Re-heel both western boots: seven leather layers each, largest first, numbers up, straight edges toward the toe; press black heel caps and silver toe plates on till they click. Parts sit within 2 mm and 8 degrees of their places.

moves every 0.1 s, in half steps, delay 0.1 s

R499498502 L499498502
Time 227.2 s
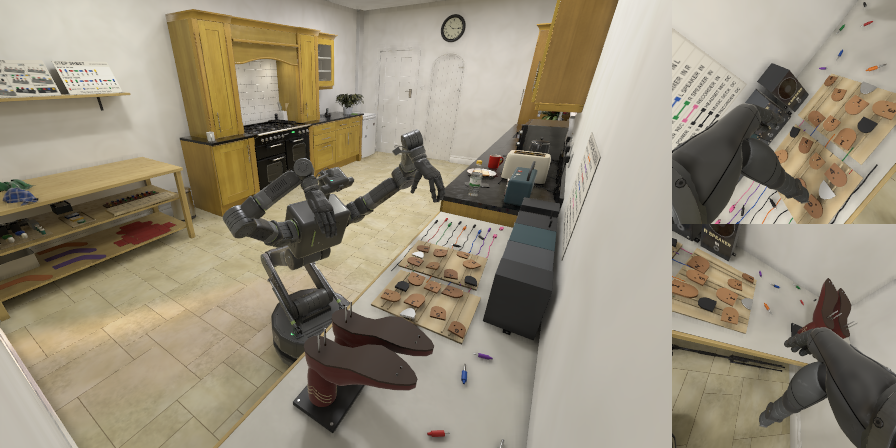C526 R489626506500600500558500419096t515488623i521606624m504606625r487607622l472604602e411620507 L587608539500600500442500582096t515512623i521394624m504394625r487393622l472396602e581612616

R497494503 L497494503
R498488506e505496497 L498486506e501498493
R498478506498500499500e508490494 L496476507498500499500e502492491
R498468506e505480497 L495468506e501482493
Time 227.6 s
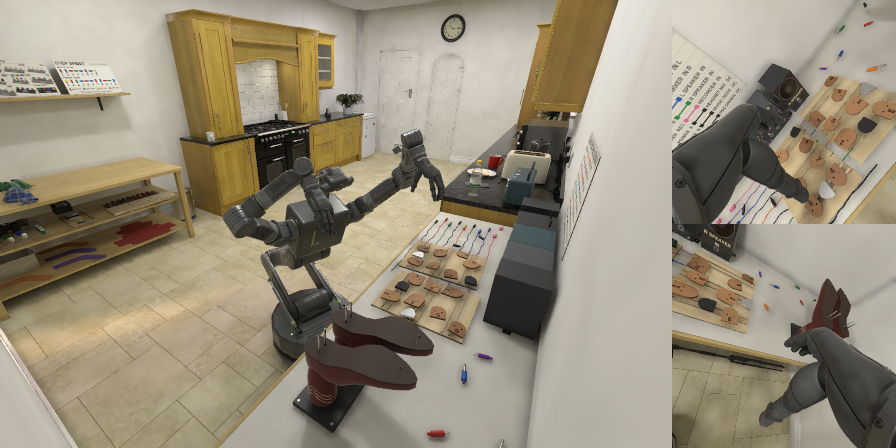C526 R489624506500600500558500419096t515488623i521606624m504606625r487607622l472604602e412620507 L587606539500600500442500581096t515512623i521394624m504394625r487393622l472396602e581612615

R498462506e504472501 L495462506e495474493
R496458505e502464504 L496456505e491466495
R497452503e500460506 L500452503e488460495
R499444502498500499500e502454510 L500444503498500499500e484454494
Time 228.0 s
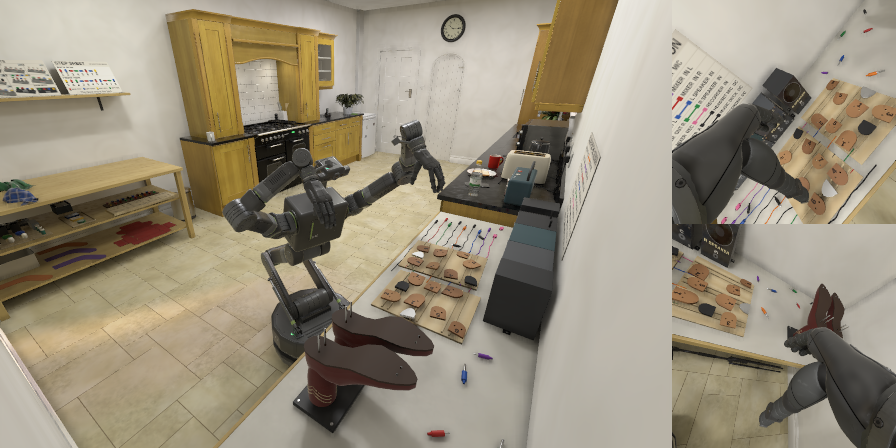C526 R488616507500600500558499419096t515488623i521606624m504606625r487607622l472604602e412614507 L586597540500600500442501581096t515512623i521394624m504394625r487393622l472396602e580606614

R499446502e505456510 L499446502e483456493
R499452502e502458507 L499452502e486458495
R500454503e499456510 L499454501e487456499
R500454503e498456511 L499456501e487458499
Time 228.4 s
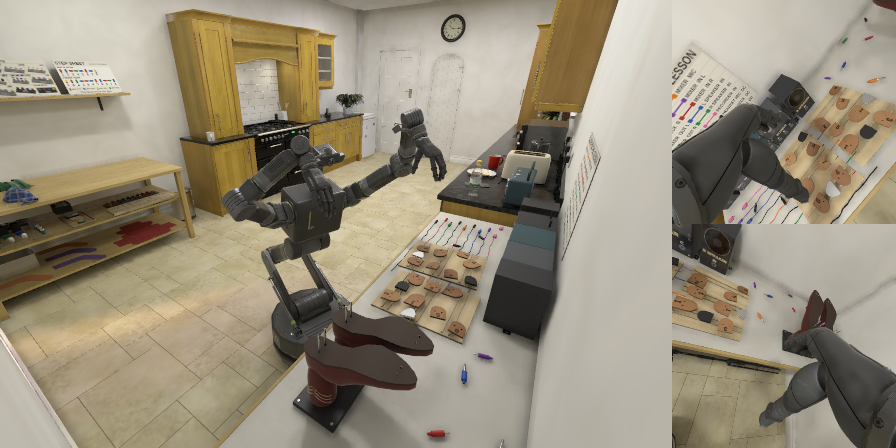C526 R488605507501600499558499419096t515488623i521606624m504606625r487607622l472604602e412604509 L586586541501600499442501581096t515512623i521394624m504394625r487393622l472396602e577597614

R500454503e499458510 L499456501e486458498
R500458500e498460509 L500458503e487460499
R500460500e498462509 L500460503e489462501
R499460501e498462509 L500460500e489462498
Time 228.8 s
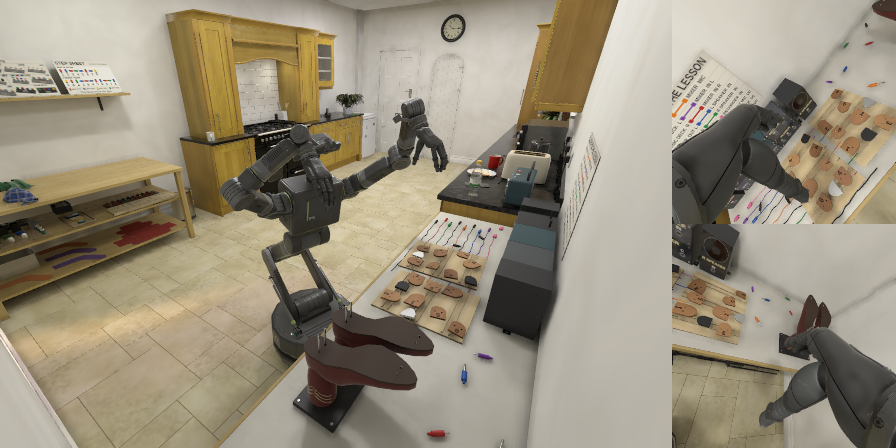C526 R488596507501600499558499419096t515488623i521606624m504606625r487607622l472604602e412595511 L586577541501600499442501582096t515512623i521394624m504394625r487393622l472396602e574588614

R499456501e498458509 L499456501e486458498
R499458501e498458509 L500456503e487458499
R500456503e501458508 L500456503e486458498
R501460501e499460507 L500462500e489460498
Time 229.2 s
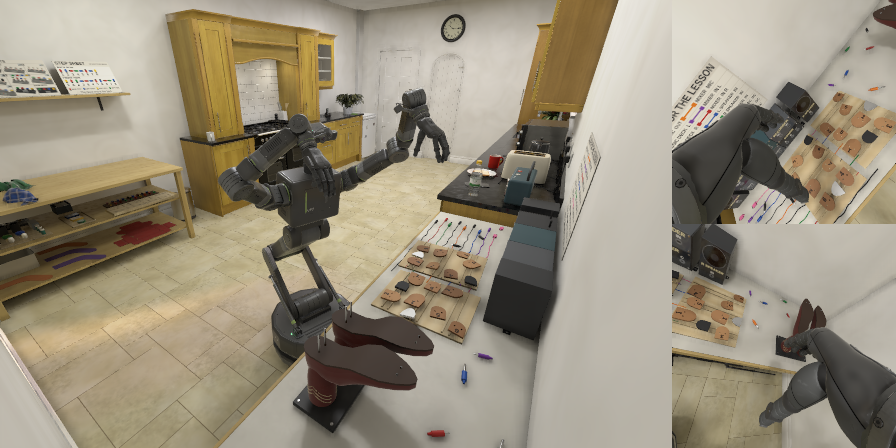C526 R488588507501600499558499419096t515488623i521606624m504606625r487607622l472604602e411587513 L586568540501600499442501582096t515512623i521394624m504394625r487393622l472396602e571579614

R501458501e501460508 L500460500e487460497
R500462500e499462507 L501462501e489462498
R499462501500500500500e500464506 L499460501500500500500e487462497
R499460501e500462506 L499460501e489460498
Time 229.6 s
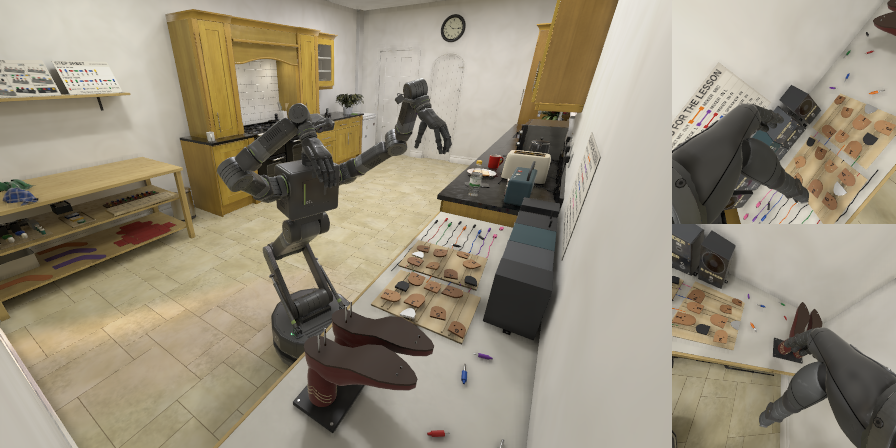C526 R489580507501600499558499419096t515488623i521606624m504606625r487607622l472604602e411578515 L586561540501600499442501581096t515512623i521394624m504394625r487393622l472396602e568571613

R500456503e502458507 L499456501e487458497
R500460500e500460506 L501460501e489460498
R500462500e502462504 L501462501e490462496
R500462500e502464504 L501464501e491464498
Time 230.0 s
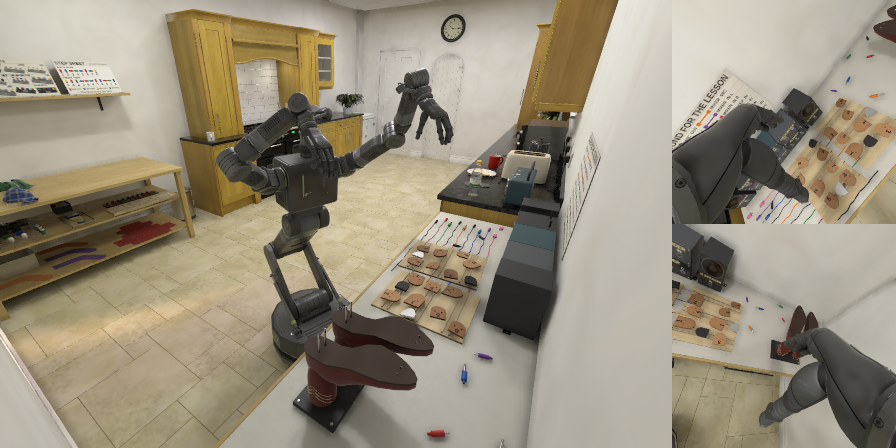C526 R489571506501600499558499419096t515488623i521606624m504606625r487607622l472604602e411570516 L586552540501600499442501582096t515512623i521394624m504394625r487393622l472396602e566562613

R500462503e502464504 L499464501500500500500e491464498
R500460503501500501500e503462503 L499462501e490462496
R500460503e503462503 L500460503e491462495
R499460501e501464501 L500460503500500500500e491462495
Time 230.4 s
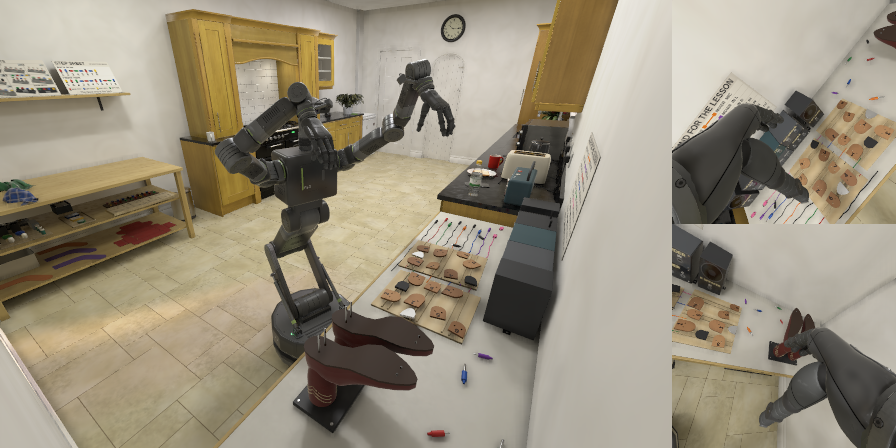C526 R489563506500600500558500419096t515488623i521606624m504606625r487607622l472604602e411562517 L586545539500600500442501581096t515512623i521394624m504394625r487393622l472396602e564554612

R499462501e500464500 L499462501e494464495
R500460503e501462501 L500460500e494462495
R501458501e501460501 L500458500e494460495
R501458501e503462500 L500458503e494460495
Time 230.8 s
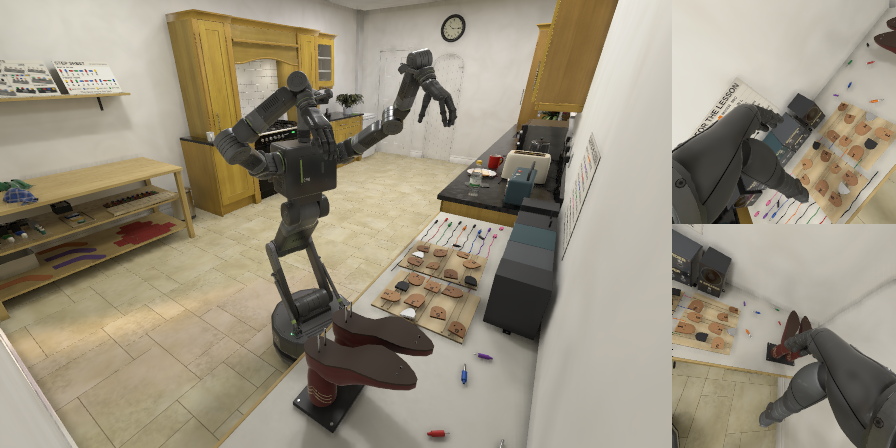C526 R489556506500600500558500419096t515488623i521606624m504606625r487607622l472604602e412554517 L587537539500600500442500582096t515512623i521394624m504394625r487393622l472396602e562546611

R499460501e503464500 L500460503e495464493
R499464501e501466499 L500466503e500468494
R499470501e501470496 L499472501500500500500e505476494
R500478503e501480496 L500478503e508484494
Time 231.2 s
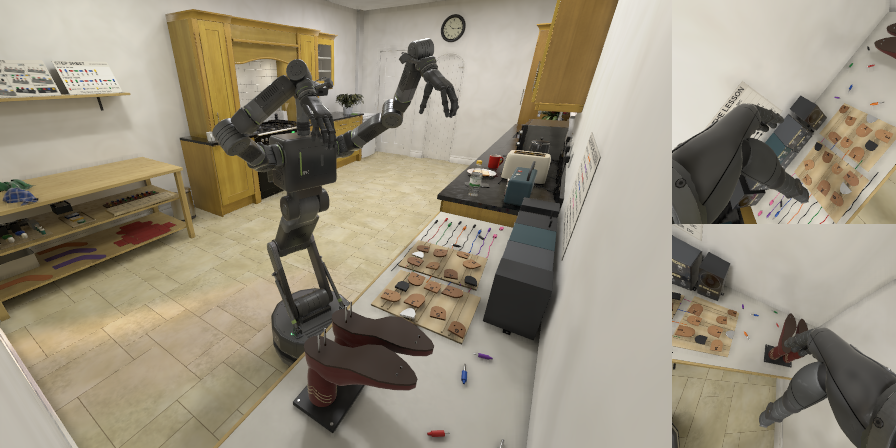C526 R489548506500600500558500419096t515488623i521606624m504606625r487607622l472604602e412547518 L587529539500600500442500582096t515512623i521394624m504394625r487393622l472396602e562539610

R500486503 L500486503e502492491
hold
hold
hold
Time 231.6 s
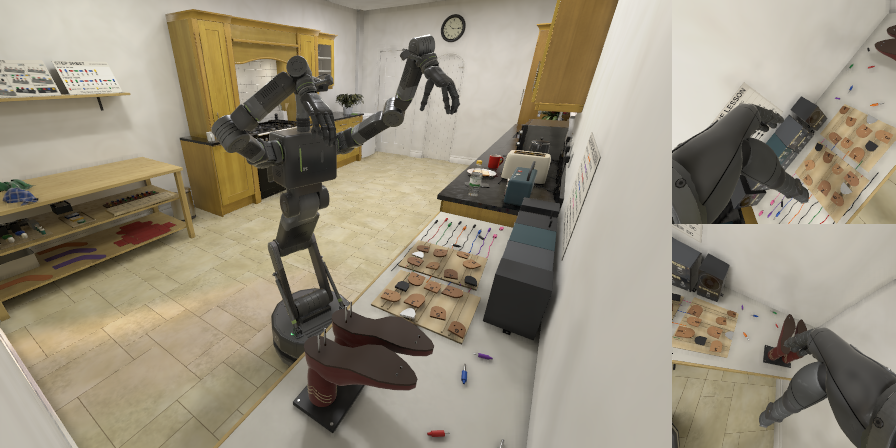C526 R489546505500600500558500419096t515488623i521606624m504606625r487607622l472604602e412544517 L587527539500600500442500582096t515512623i521394624m504394625r487393622l472396602e563537609

L496496504500500500500
hold
L500498503
B503498499
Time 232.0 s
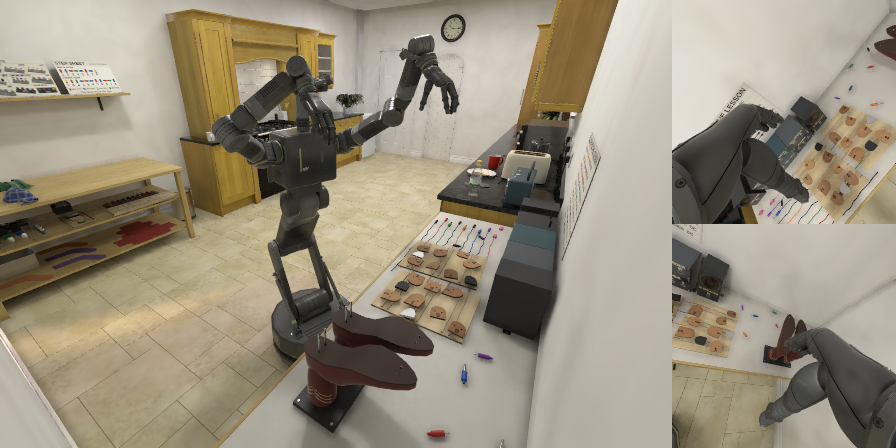C526 R489546506500600500558500419096t515488623i521606624m504606625r487607622l472604602e412544517 L587527539500600500442500581096t515512623i521394624m504394625r487393622l472396602e563537609

B510494496
B518490492
B526485488
B533481484
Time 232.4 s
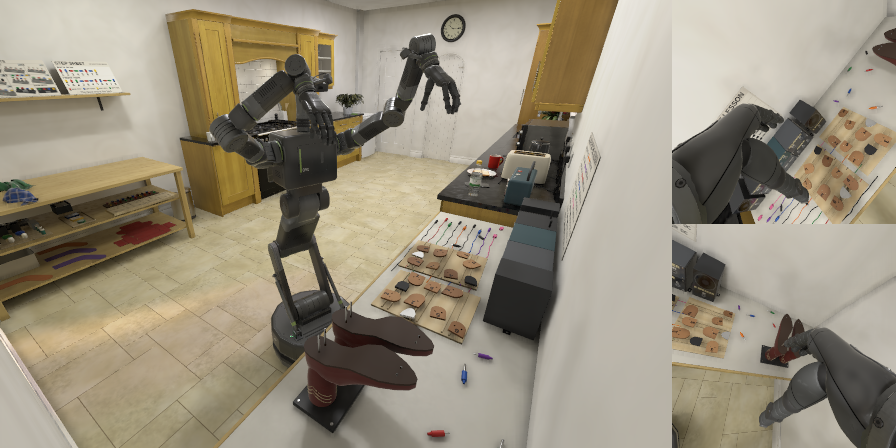C526 R488545501500600499557500418096t515488623i521606624m504606625r487607622l472604602e411544513 L586527533500600499443501582096t515512623i521394624m504394625r487393622l472396602e563537604

R498502490 B540476481
B545473479
B549471477
B553469475
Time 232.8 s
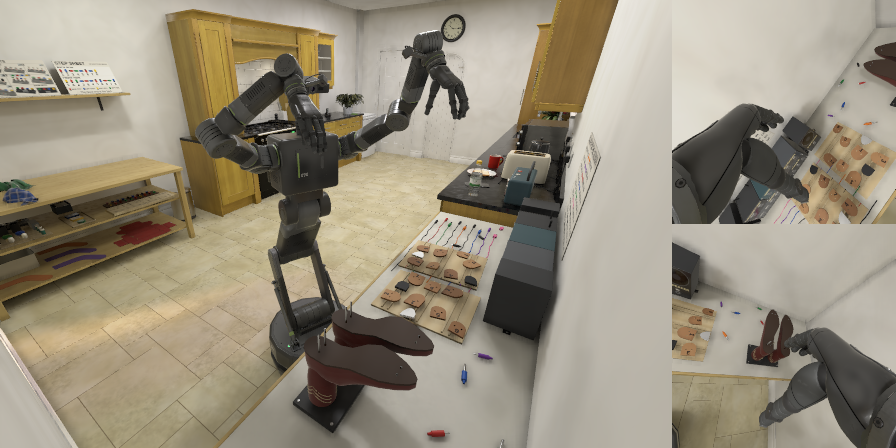C526 R482546477500600500552500414096t515488623i521606624m504606625r487607622l472604602e406544497 L582527503500600500448500586096t515512623i521394624m504394625r487393622l472396602e563537579

B555467475
B556466475
B556466474
B554467474
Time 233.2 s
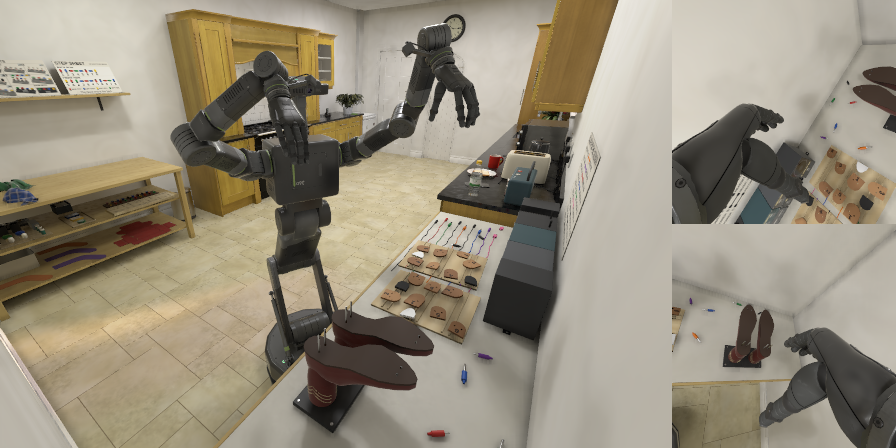C526 R473546447500600500545500411096t515488623i521606624m504606625r487607622l472604602e399544473 L574528465500600500455500589096t515512623i521394624m504394625r487393622l472396602e561537543

B552469475
B548472478
B544474480
B539477482
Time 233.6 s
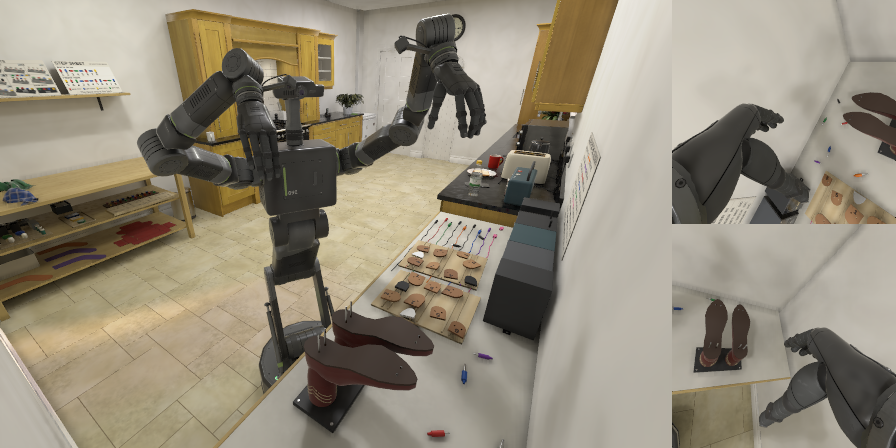C526 R461546421500600500538500408096t515488623i521606624m504606625r487607622l472604602e389544452 L563527431500600500462500592096t515512623i521394624m504394625r487393622l472396602e556537510

B532481485
B525485488
B517490492
B510495496
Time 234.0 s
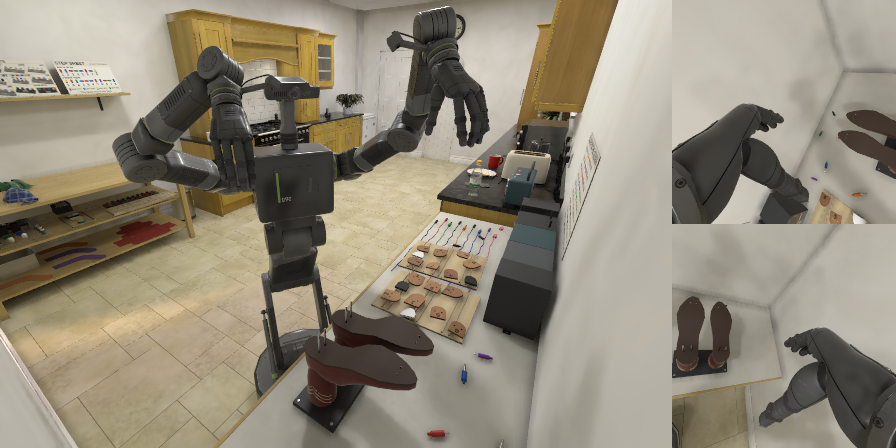C526 R453546406500600500534500406096t515488623i521606624m504606625r487607622l472604602e382544439 L556527412500600500466500594096t515512623i521394624m504394625r487393622l472396602e552537489

hold
hold
hold
hold
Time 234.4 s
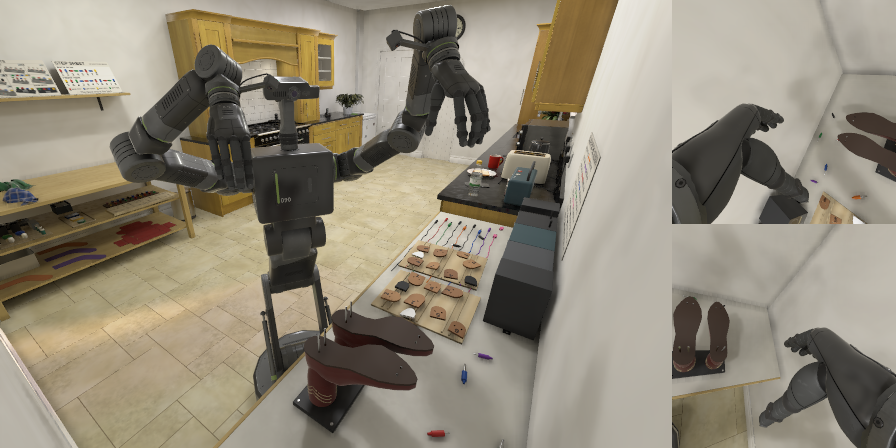C526 R453545406500600500534500406096t515488623i521606624m504606625r487607622l472604602e381544437 L556527411500600500466500594096t515512623i521394624m504394625r487393622l472396602e552537485

hold
hold
hold
hold
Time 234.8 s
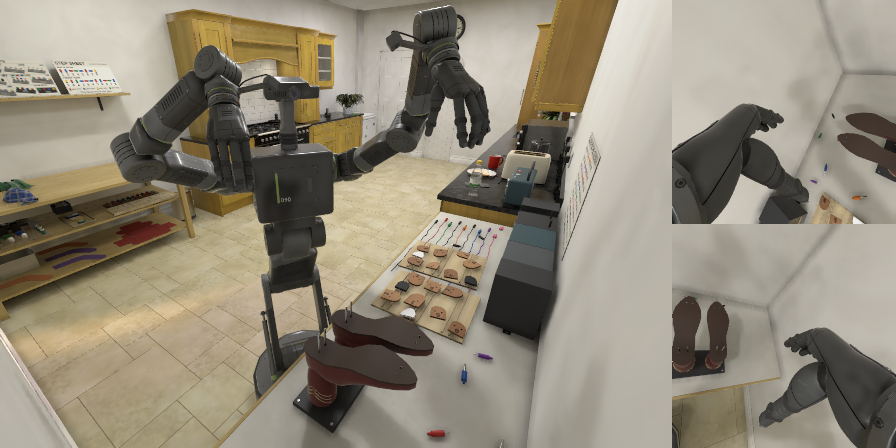C526 R453546404500600500534500406096t515488623i521606624m504606625r487607622l472604602e381544437 L556527410500600500466500594096t515512623i521394624m504394625r487393622l472396602e551537485

hold
hold
E500502
E504519
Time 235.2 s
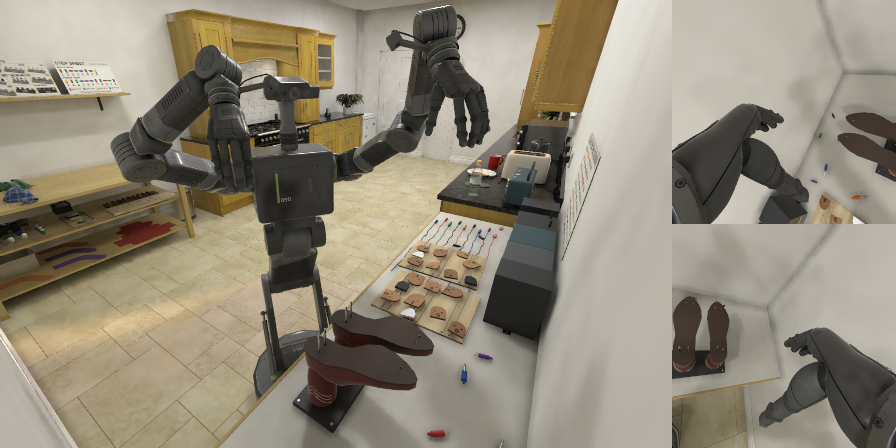C526 R453546405500600500534500406096t515488623i521606624m504606625r487607622l472604602e381544437 L556527411500600500466500594096t515512623i521394624m504394625r487393622l472396602e551537485

E509547
E515577
E518593
E517589
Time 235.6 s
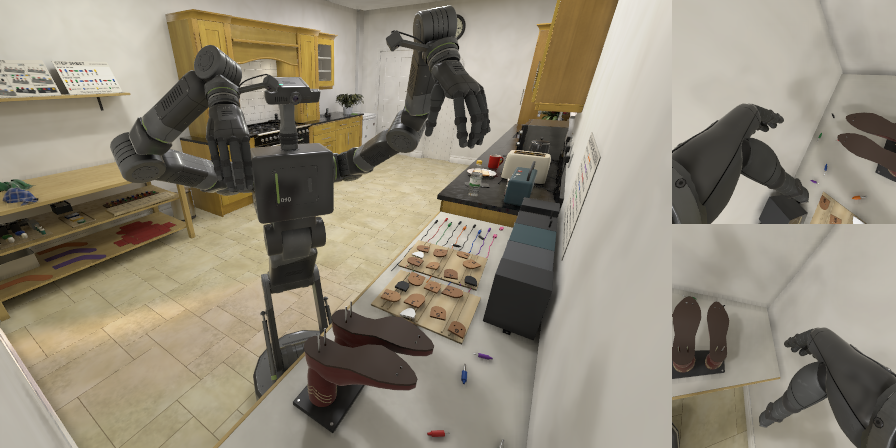C526 R453546405500600500534500406096t515488623i521606624m504606625r487607622l472604602e381544437 L556527411500600500466500594096t515512623i521394624m504394625r487393622l472396602e551537485

E512564
hold
hold
hold
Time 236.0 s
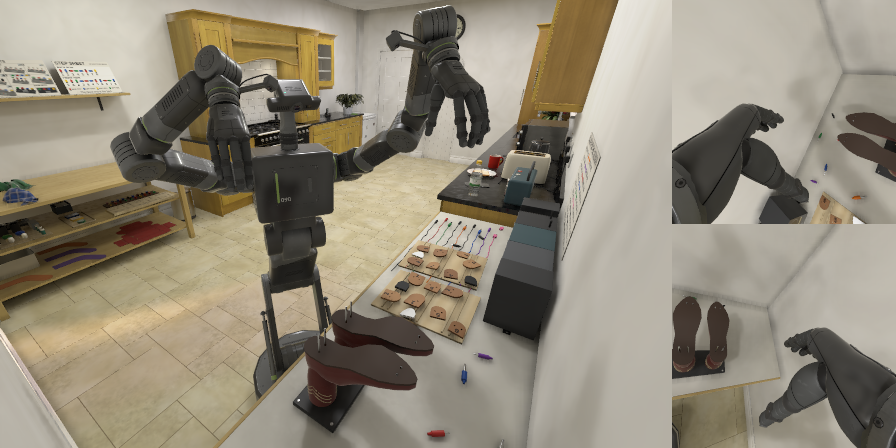C526 R453546405500600500534500406096t515488623i521606624m504606625r487607622l472604602e381544437 L556527411500600500466500594096t515512623i521394624m504394625r487393622l472396602e551537485

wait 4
Lm500503500
Li498500500m500520498r500513502l500503502
Li496500500m500547483r500546492l502524507
Li495500500m502556459r502561468l506556494
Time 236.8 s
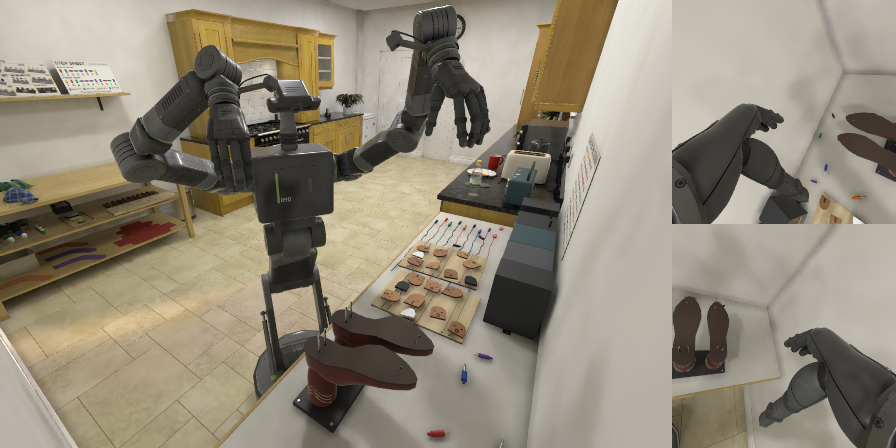C526 R453546405500600500534500406096t515488623i521606624m504606625r487607622l472604602e381544437 L556527411500600500466500594096t515512623i521394624m504400625r488396622l472396603e551537485

Lm502540454r503550450l507561465
Li498500500m502516467r502522454l505538452
Lr501505475
Lm500500496r500500491l500499486
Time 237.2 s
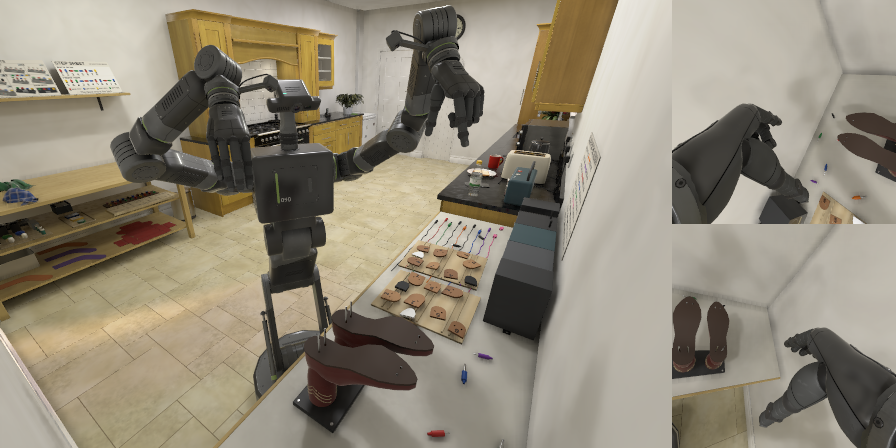C526 R453546405500600500534500406096t515488623i521606624m504606625r487607622l472604602e381544437 L556527411500600500466500594071t515512623i516396624m506456579r490460576l479462575e551537485

Lt500499500i500501500r500500497l500499496
R487510502e482502506 L503514514500504500500t500494501i500507501m500500499
R469528497e457510513 L506536529498508499500t500491501i500509501
R448548494e437530515 L513560548498512499500t500492501i500508501e589572526
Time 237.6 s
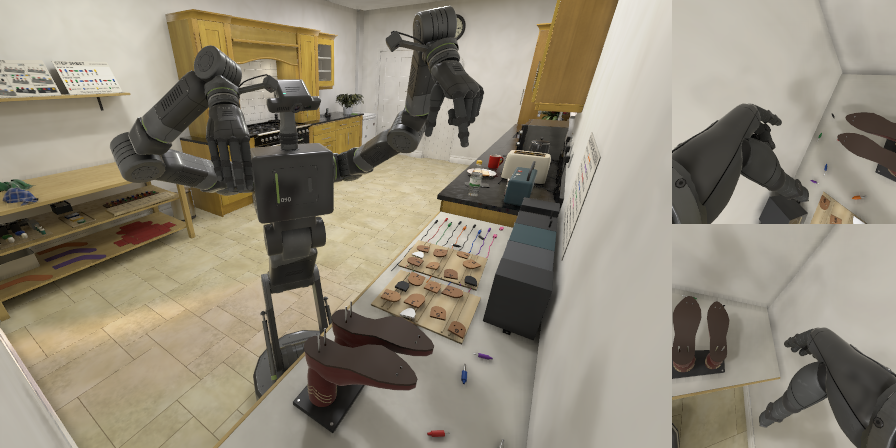C526 R451548405500600500534500406096t515488623i521606624m504606625r487607622l472604602e377545438 L556529412500600500468500595066t515509624i516400625m506456575r490460566l478461560e557542486

R433562494 L517580564498516499500e607574555
R423570495 L520596575498518499500t500482501i500518501m500500498r500499498l501500498e613568587
R418574500 L519606580500522500500t500494501i500507501m500500499r500500499l501500499e601568599
R418576504 L518608581500522500500t500501500i500497500m500500501r500500501e583574598
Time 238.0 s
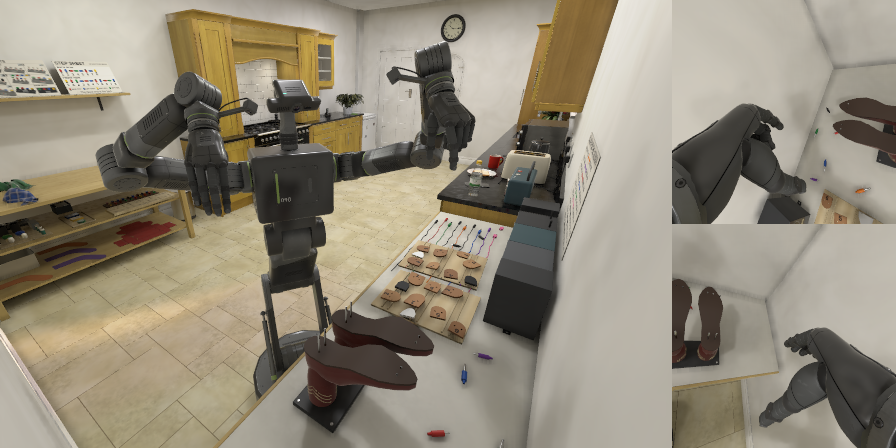C526 R439560403500600500534500406096t515488623i521606624m504606625r487607622l472604602e365553441 L559545423502600498477503597052t515500625i516408626m506456574r490460566l478461560e574554496

R420578508 L517610580500522500500m500500501r500500501e567580594
R422580513500498500500 L518610579500522500500e555580602
R420582519 L519610580500524500500e545574614
R424578529 L519606580500522500500e533564619
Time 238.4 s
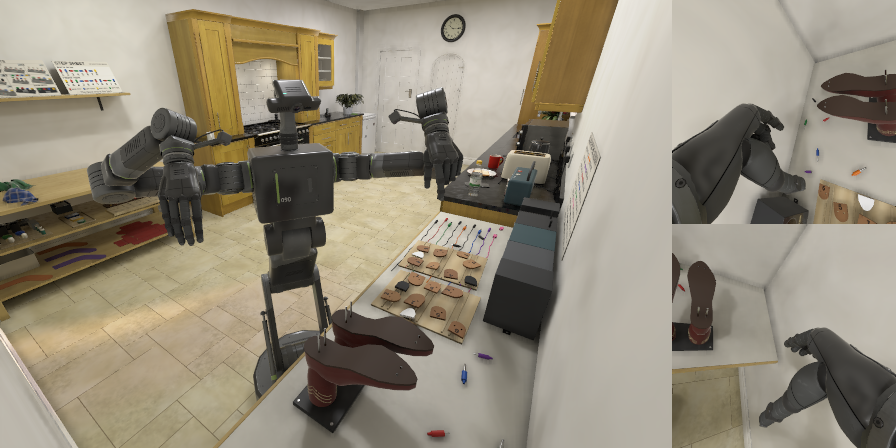C526 R422577404500600500534500406096t515488623i521606624m504606625r487607622l472604602e348566451 L563568439503600497493503600054t515500625i516406626m506456574r490460566l479461559e590570518

R426580537 L521610581501522498500
R429578543 L521608581499522497500
R431576547 L519606580498522499500
R435576549 L519610580499522497500
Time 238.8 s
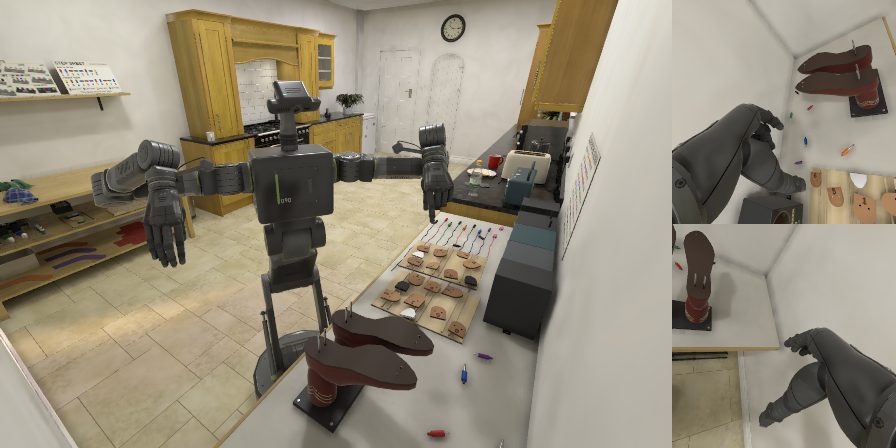C526 R406594411500600499535499406096t515488623i521606624m504606625r487607622l472604602e334576470 L567591455504600496509504599054t515500625i516406626m506456574r490460566l479461559e594581544

R439572550 L520610578499522497500
R451558543 L520608578501522498500
R463544529 L520608575501522498500
R479526515 L521610574499522497500
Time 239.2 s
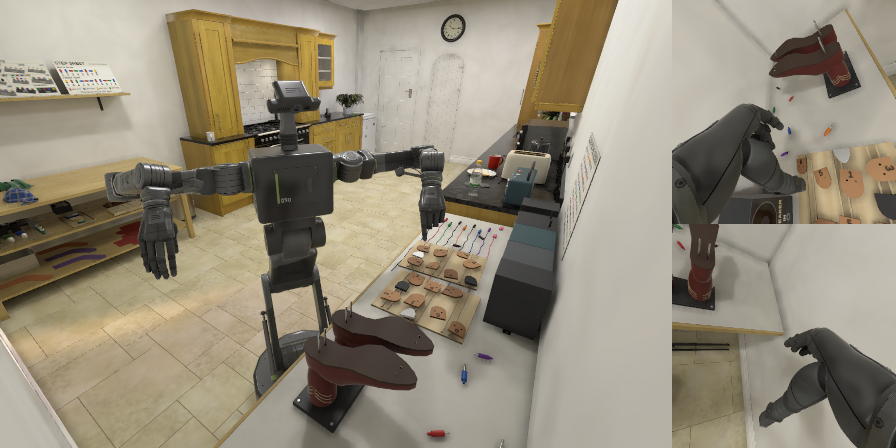C526 R394608422500600499535499406096t515488623i521606624m504606625r487607622l472604602e327582493 L571615473506600495525504597054t515500625i516406626m506456574r490460566l479461559e589576573

R492512505 L522610572499522497500
L524610573499522497500
L523610575499522497500
L522610576499522497500
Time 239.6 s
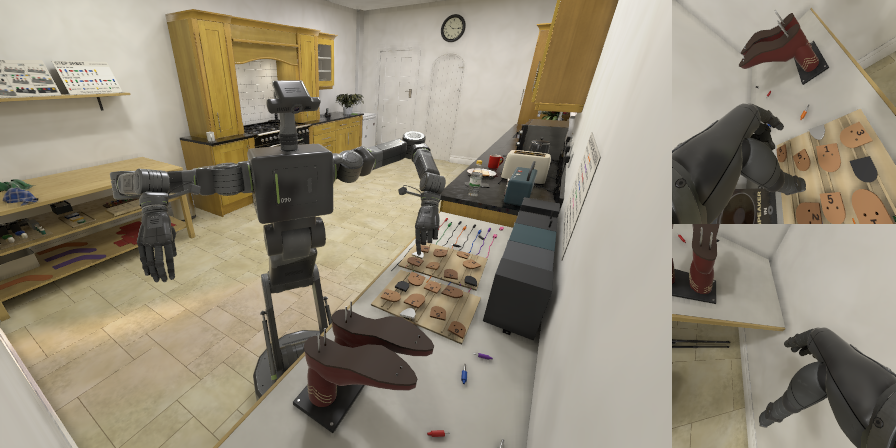C526 R391612424500600500535499406096t515488623i521606624m504606625r487607622l472604602e326582498 L575638488507600493540503591054t515500625i516406626m506456574r490460566l479461559e582568586

L520610575500522496500
L519604572500522496500
L517596564500520496500e500532507
L513582548500516496500
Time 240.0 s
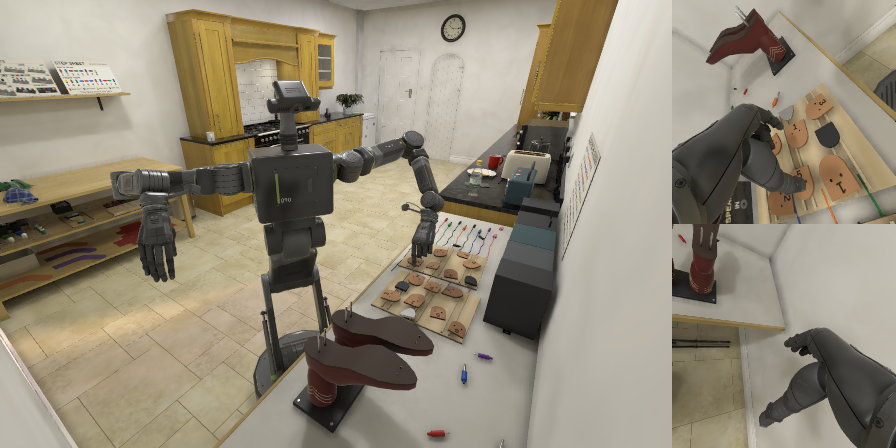C526 R391612424500600500535500406096t515488623i521606624m504606625r487607622l472604602e326582498 L580663506508599492555503583054t515500625i516406626m506456574r490460566l479461559e580571589

L507562527
L502540513501504498500
L501516503
hold
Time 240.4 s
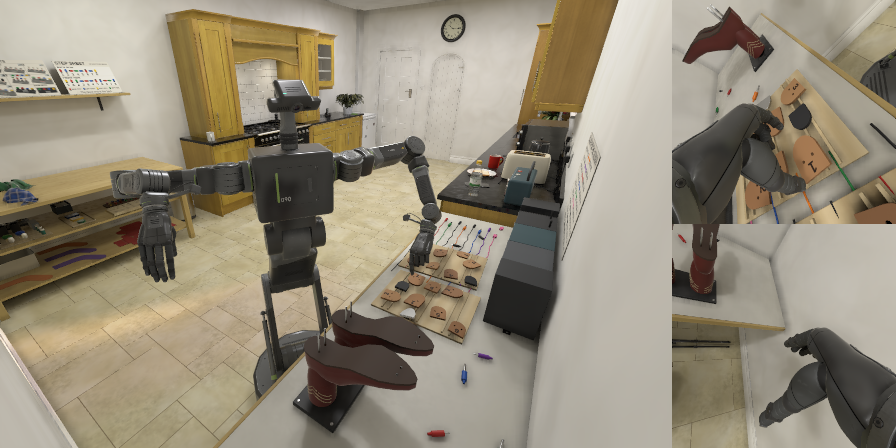C526 R391612424500600500535500406096t515488623i521606624m504606625r487607622l472604602e326582498 L581675512509599491560502580054t515500625i516406626m506456574r490460566l479461559e581575588

hold
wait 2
R500500496
R501500494 L500498496
hold
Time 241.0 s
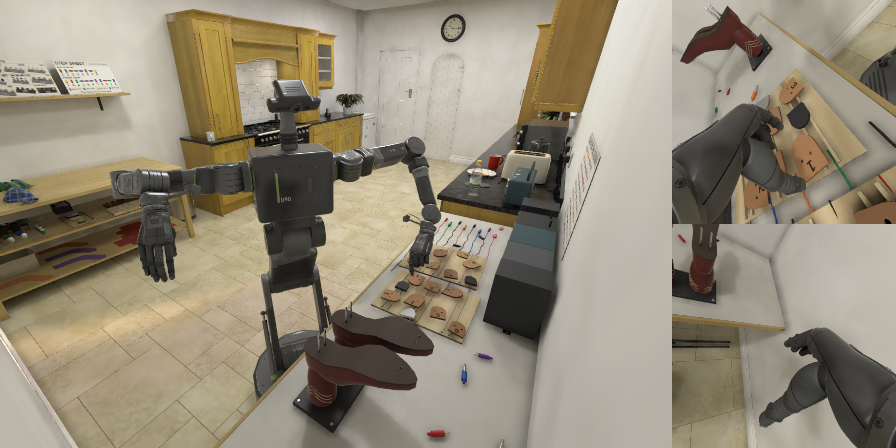C526 R391612424500600500535500406096t515488623i521606624m504606625r487607622l472604602e326582498 L581675512509599491560501580054t515500625i516406626m506456574r490460566l479461559e581575588

hold
hold
L499520497502498501500t500502500i500499500
L501542498502496501500
L501550498
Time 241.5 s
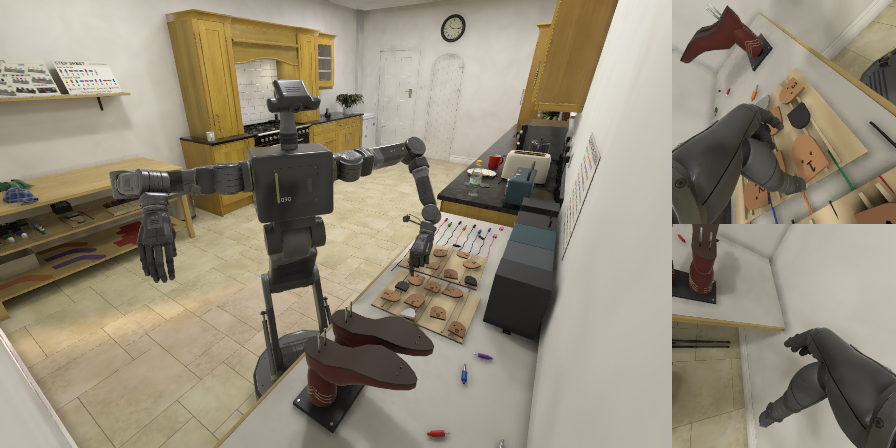C526 R391612424500600500535500406096t515488623i521606624m504606625r487607622l472604602e326582498 L581676512509599492560501580055t515501625i516405626m506456574r490460566l479461559e582575587

L501546498500498500500
L501534498500498500500
L501524498
L501512498
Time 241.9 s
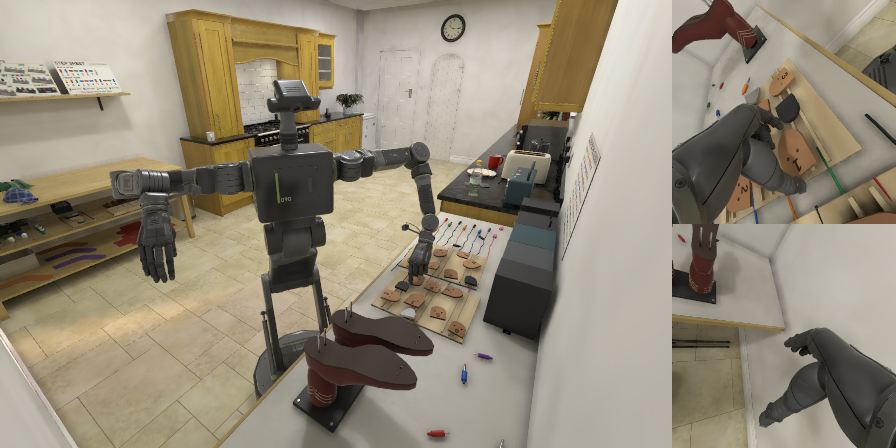C526 R391612423500600500535500406096t515488623i521606624m504606625r487607622l472604602e326582498 L581686512508599492558501581057t515502625i516405626m506456574r490460566l479461559e585579582

hold
hold
Lt500499500i500501500
Lt500493500i500507500
Lt500490500i500510500
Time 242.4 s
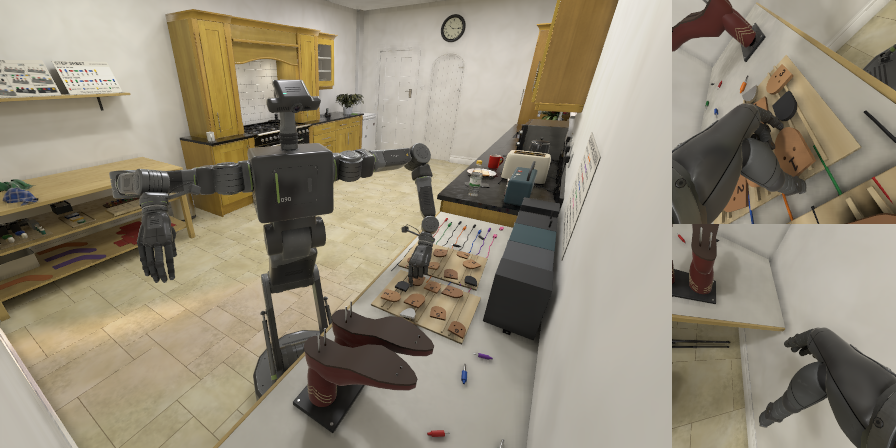C526 R391612424500600500535500406096t515488623i521606624m504606625r487607622l472604602e326582498 L581688512509599492558501581056t515502625i516405626m506456574r490460566l479461559e586580581

Lt500490500i500510500
Lt500501500i500499500
Lt500497500i500503500m500500498r500500498l500500499
L499496497t500494501i500506501m500500497r500500497l500500497
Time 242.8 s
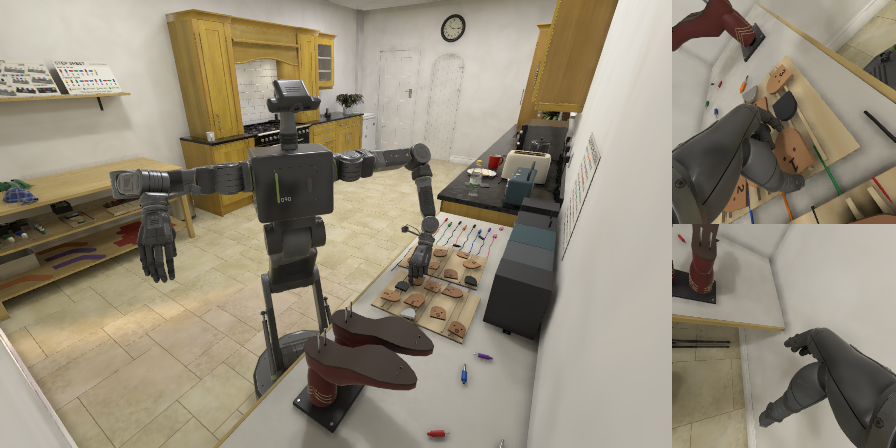C526 R391612424500600500535500406096t515488623i521606624m504606625r487607622l472604602e326582498 L581688512509599492558501581049t515497625i515410626m506456574r490460566l479461559e586580581

L496478495500502500500m500500497
L491458488502506501500t500492500i500508500m500500497r500500497
L473442463501516503500m500500497r500500497l501499498
L453434434501528503500m500500497l501499498
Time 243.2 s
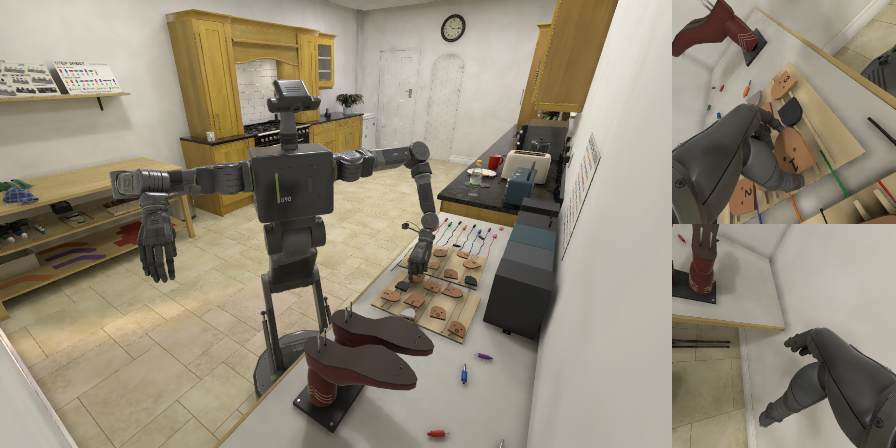C526 R391612424500600500535500406096t515488623i521606624m504606625r487607622l472604602e326582498 L579680508507599492562502578047t515496625i515412626m506456570r490460562l479460556e585578582

L440432414501538503500t500492500m500500497r500500497l501499498
L433430403499544502500m500500497l500500498
L431432402498546503500m500500497r500499497l500500498
L433432403498544503500
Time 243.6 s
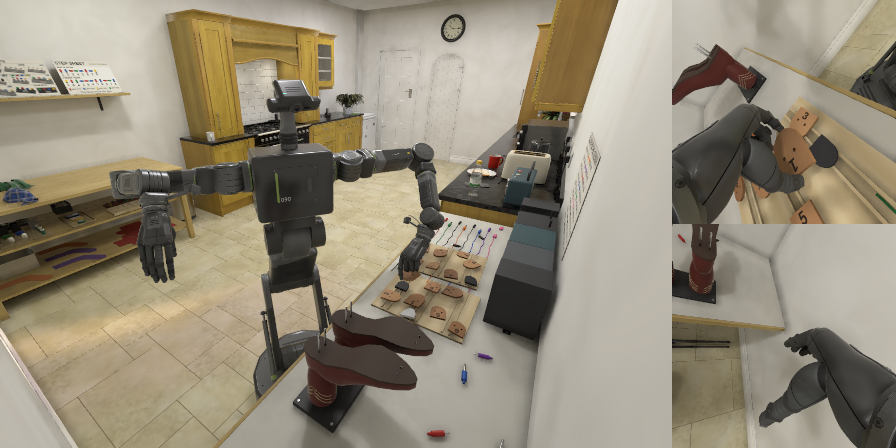C526 R391612423500600500535500406096t515488623i521606624m504606625r487607622l472604602e326582498 L565666490503599490583503556047t515496625i515412626m506456566r490460559l479460553e590580572

L430432404498544503500m500500497r500499498l500499498
L430432404496544502500
L430432404496544502500e516508381
L433432403496542502500m500499499r500499499
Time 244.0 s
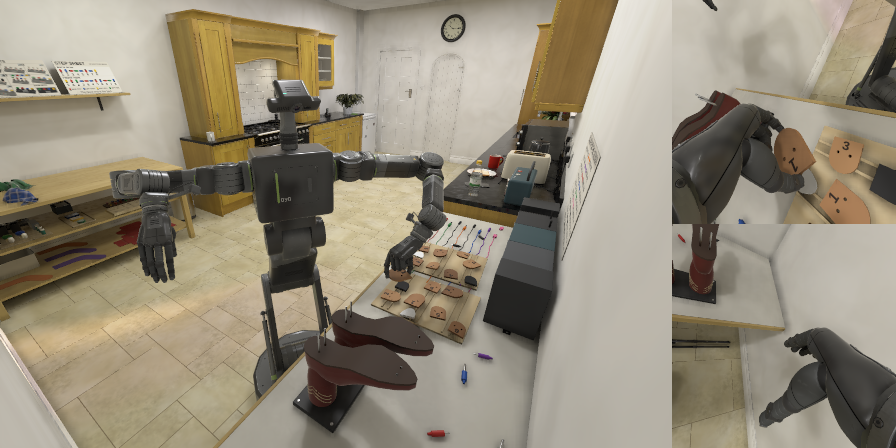C526 R391612424500600500535500406096t515488623i521606624m504606625r487607622l472604602e326582498 L552653472498599487595505530047t515496625i515412626m506456563r490459557l478459551e593584556

L431430402495544501500
L430432404495544501500
L432432405493544500500r499498499
R500498500 L430432404493544500500e462482367
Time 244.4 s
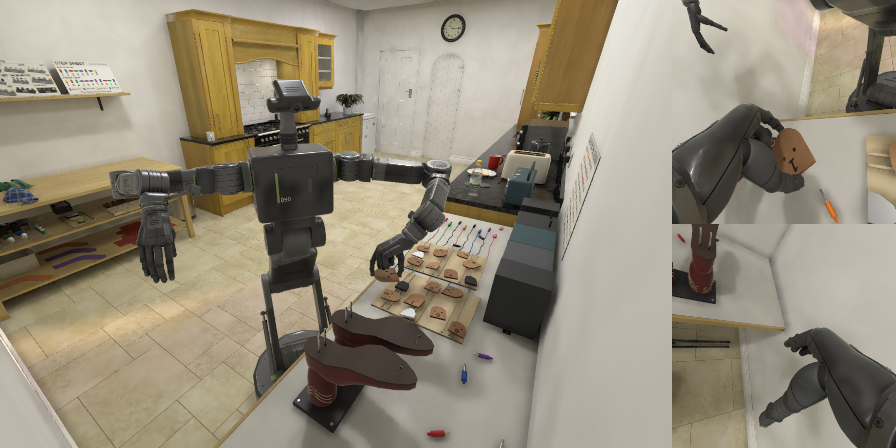C526 R391612423500600500535500406096t515488623i521606624m504606625r487607622l472604602e326582498 L537639452493599486600507498048t515496625i515412626m506455563r490458556l478459551e593584529

L430432404493544500500e447476365
L431436406493542500500e433476368
L428446403490544501500e418482373
L428464400488546500500e398486375
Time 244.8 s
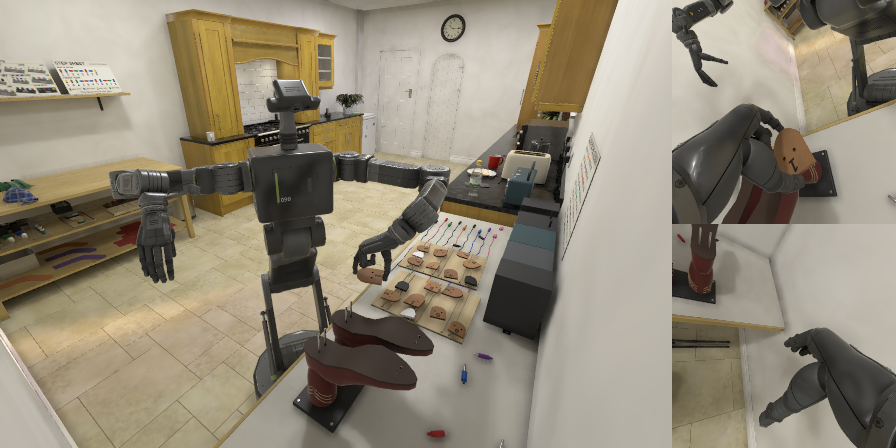C526 R391612423500600500535500406096t515488623i521606624m504606625r487607622l472604602e326582498 L522625431488598484594506467048t515496625i515412626m506455563r490457556l478458551e582580500

L428484403489544498500
L435502414489540498500
L459524445492526498500
L481536474494512499500
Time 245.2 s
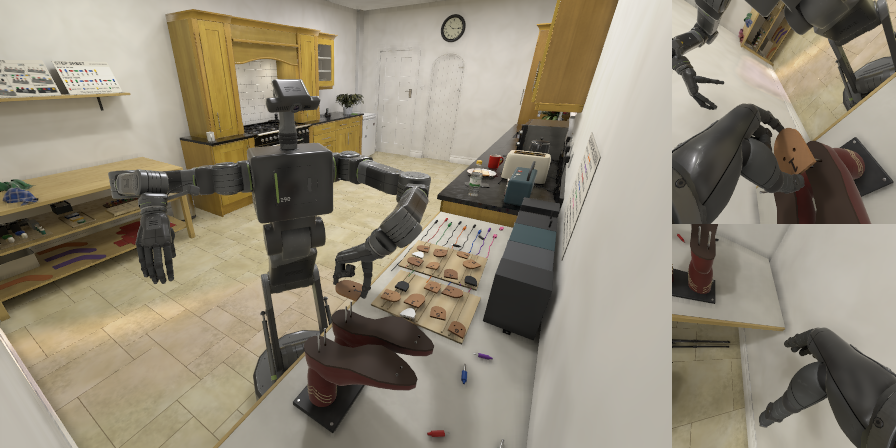C526 R390612423500600500535500406096t515488623i521606624m504606625r487607622l472604602e326581498 L507623411482597481579503439048t515496625i515412626m506455563r490457556l478458551e559579476

L500528493496504500500
hold
hold
hold
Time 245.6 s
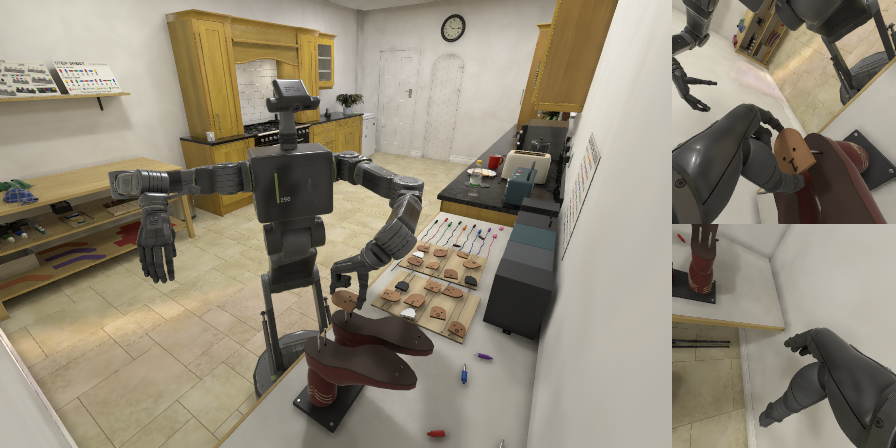C526 R391612423500600500535500406096t515488623i521606624m504606625r487607622l472604602e326581498 L506628409482596480577501436048t515496625i515412626m506455563r490457556l478458551e554581473

hold
L501498503
L502498504501500498500
L505500503504500498500
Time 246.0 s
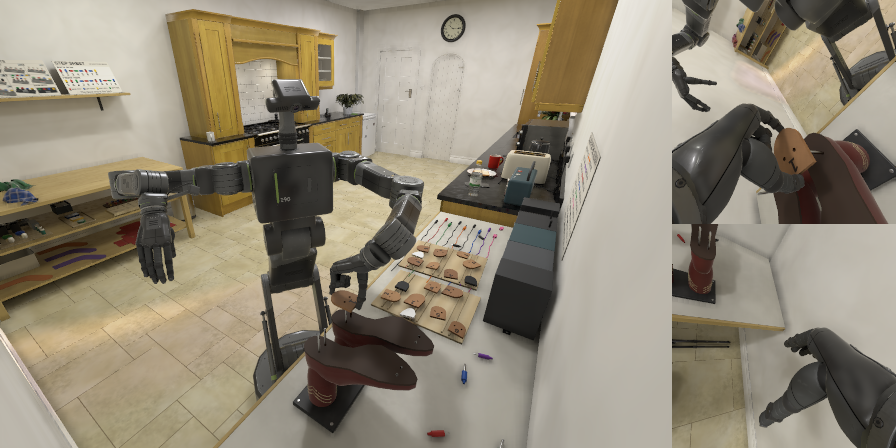C526 R390612423500600500535500406096t515488623i521606624m504606625r487607622l472604602e326581498 L506628409482596480577501437048t515496625i515412626m506455563r490457556l478458551e554581473

L508504502504500498500
L506510501
L502516501
L501522503
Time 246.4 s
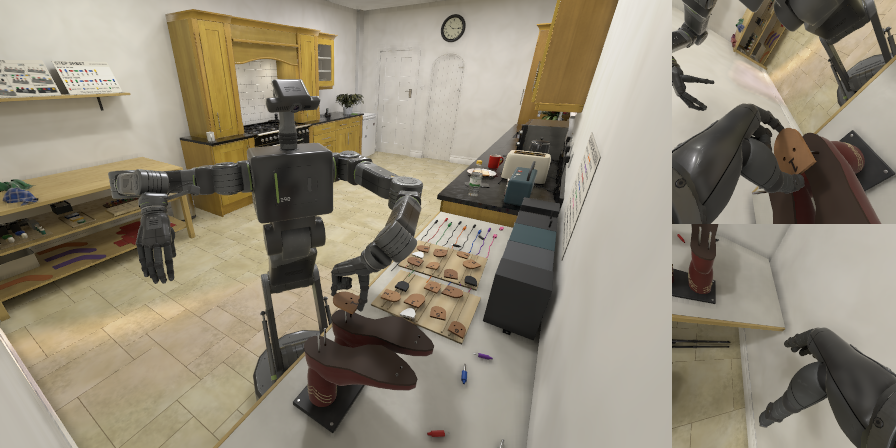C526 R391612423500600500535500406096t515488623i521606624m504606625r487607622l472604602e326581498 L507630409484597482577501437048t515496625i515412626m506455563r490457556l478458551e553582472

L501530503
L501538503e497514498
L502540501e496514500
L502534501
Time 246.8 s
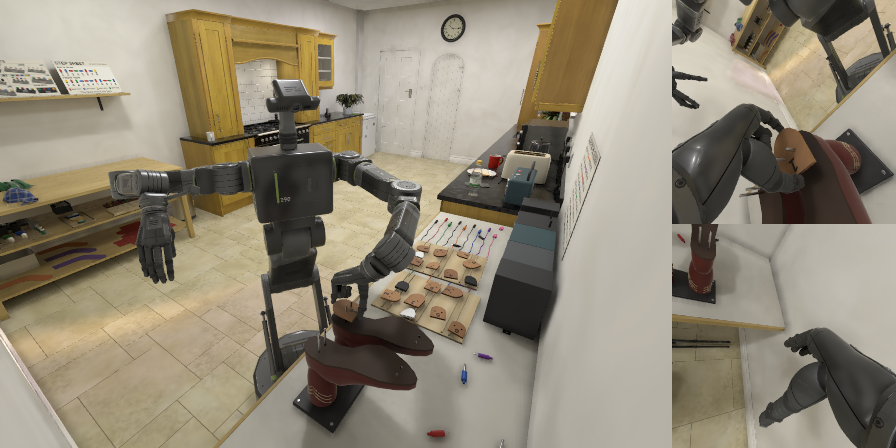C526 R391612423500600500535500406096t515488623i521606624m504606625r487607622l472604602e326581498 L507637409484597482577501437048t515496625i515412626m506455563r490457556l478458551e552585472

L501526503
hold
L502502504
hold
